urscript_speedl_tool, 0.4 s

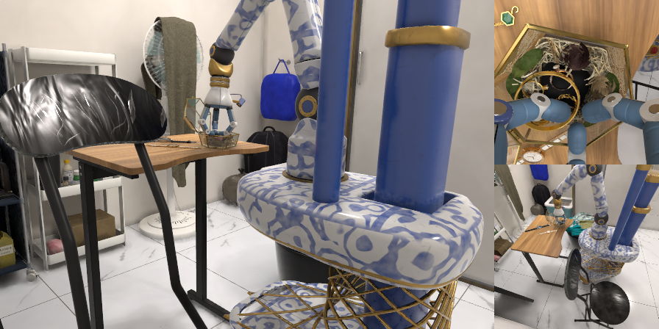R -93 154 1113, -6 99 -11, 18 -10 -98, 14, tips 0 -15 132, 13 7 132, -12 8 132. Base. Camera 875, 0 21 98, 100 -2 0

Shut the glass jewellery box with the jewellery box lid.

speedl(in_tool([-0.011, 0.009, -0.104, 0.02, 0.02, 0.07]), a=5)
rq_move(202)
set_thumb([0.000, -0.020, 0.000])
set_index([0.017, 0.010, 0.000])
set_middle([-0.018, 0.010, -0.001])
set_base([0.000, 0.000, 0.000])
